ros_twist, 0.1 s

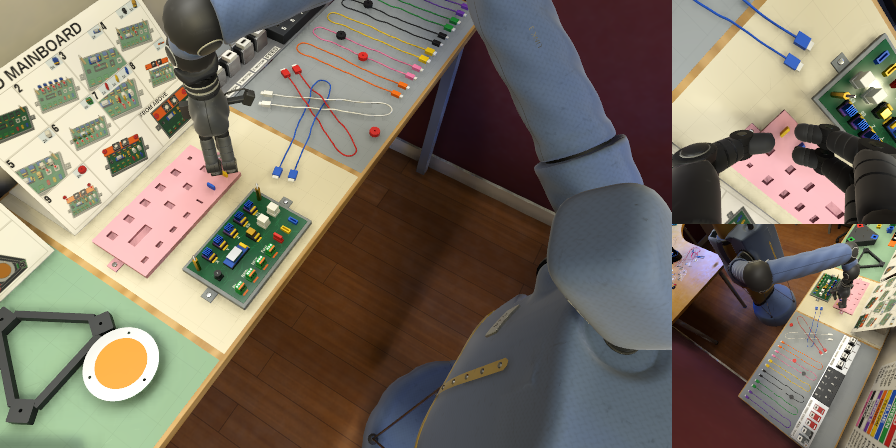R 769 -68 806, -6 1 -100, -71 70 5, 21, tips 0 -22 159, 15 21 160, -15 21 160. Base. Camera 233 351 1618, 27 -44 -85, -83 -56 3

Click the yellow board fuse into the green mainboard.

twist: {linear: {x: -0.004, y: 0.005, z: -0.015}, angular: {x: 0.00, y: 0.02, z: 1.80}}
gripper: {position: 0.021}
thumb: {thumb_x: 0.000, thumb_y: 0.000, thumb_z: 0.000}
index: {index_x: 0.000, index_y: 0.000, index_z: 0.000}
middle: {middle_x: 0.000, middle_y: 0.000, middle_z: 0.000}
cmd_vel: {linear: {x: 0.000, y: 0.000}, angular: {z: 0.00}}
